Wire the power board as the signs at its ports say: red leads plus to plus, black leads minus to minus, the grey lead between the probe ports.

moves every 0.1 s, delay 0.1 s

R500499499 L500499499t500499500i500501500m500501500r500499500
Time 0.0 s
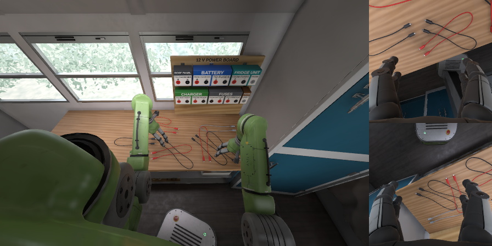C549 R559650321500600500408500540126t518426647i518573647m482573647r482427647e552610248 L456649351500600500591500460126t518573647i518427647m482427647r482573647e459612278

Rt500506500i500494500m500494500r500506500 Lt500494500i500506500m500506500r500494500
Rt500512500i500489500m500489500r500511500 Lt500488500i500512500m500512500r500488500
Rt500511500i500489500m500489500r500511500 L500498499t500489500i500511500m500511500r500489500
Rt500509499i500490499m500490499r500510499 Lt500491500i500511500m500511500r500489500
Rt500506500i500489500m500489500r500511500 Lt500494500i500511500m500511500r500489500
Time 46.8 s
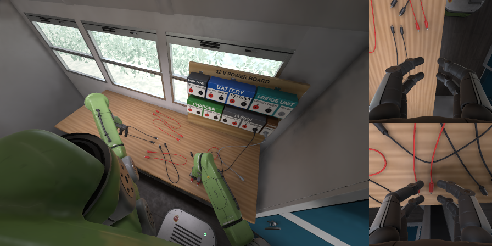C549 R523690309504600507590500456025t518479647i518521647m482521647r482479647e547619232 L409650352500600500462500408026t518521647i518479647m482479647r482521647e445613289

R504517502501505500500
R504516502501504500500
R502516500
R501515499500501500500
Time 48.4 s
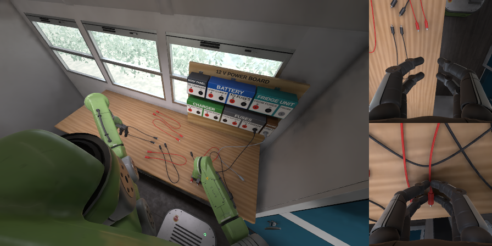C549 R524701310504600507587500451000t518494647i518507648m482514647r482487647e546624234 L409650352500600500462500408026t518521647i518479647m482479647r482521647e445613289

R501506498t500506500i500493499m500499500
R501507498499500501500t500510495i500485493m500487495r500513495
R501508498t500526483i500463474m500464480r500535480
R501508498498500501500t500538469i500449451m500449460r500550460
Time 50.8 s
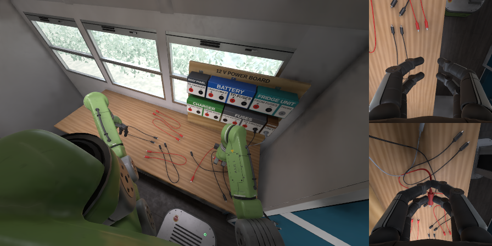C549 R552661325502600504437504422000t518497646i518505648m482511645r482489645e550616247 L409649352500600500462500408026t518521647i518479647m482479647r482521647e445612288

R525486512500537501500
R525487513501537501500
R526487513501537501500
R528486514501537501500
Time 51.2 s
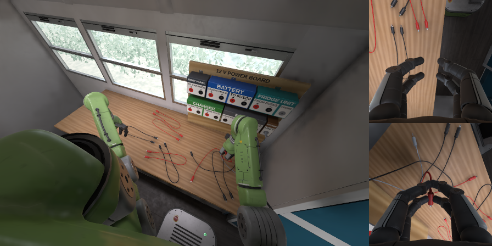C549 R561656330502600503409503460000t518497646i518505648m482511645r482489645e553615254 L409649352500600500462500408026t518521647i518479647m482479647r482521647e445612288

R528485515501537501500e511489520
R529486519500537502500e513488524
R531487523500536501500
R532491529501533501500
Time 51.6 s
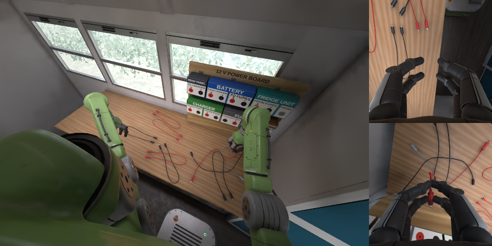C549 R575650340501600502402501518000t518497646i518506648m482511645r482489645e558611265 L409649352500600500462500408026t518521647i518479647m482479647r482521647e445612288

R530494532501528501500
R524498531501517500500
R517500527
R510501518
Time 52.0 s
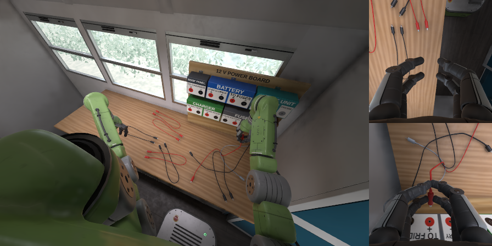C550 R583650351501600502408501538000t518497646i518506648m482511645r482489645e564607277 L409649351500600500462500408026t518521647i518479647m482479647r482521647e445612288

R505501510
R502501504
R501500501501500500500
R501500500
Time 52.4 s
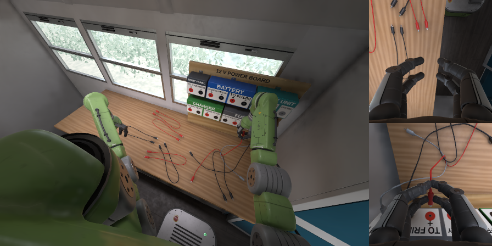C550 R584650355501600503408500538000t518497646i518506648m482511645r482489645e565606280 L409649351500600500462500408026t518521647i518479647m482479647r482521647e445612288

R501500500
hold
hold
hold
hold
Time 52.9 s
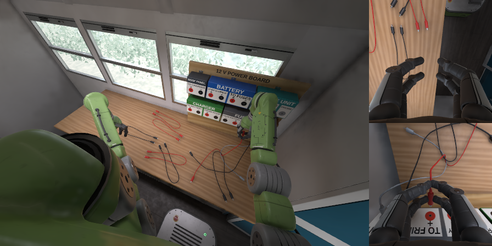C550 R585650355502600503407500538000t518497646i518506648m482511645r482489645e565606280 L409649351500600500462500408026t518521647i518479647m482479647r482521647e445612288

R502500503
R505501507501500500500
R506501509
R506501509501500500500e503492506
R505500509t501539467
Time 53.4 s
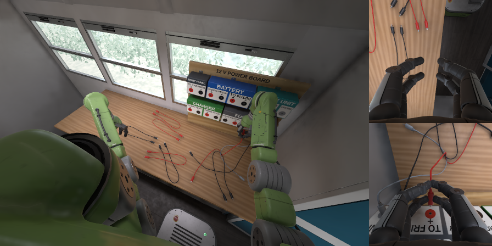C550 R586651358502600503408500538000t518497646i518506648m482511645r482489645e566604283 L409649351500600500462500408026t518521647i518479647m482479647r482521647e445612288

R505499508
R504499507
R503499505
R503500504
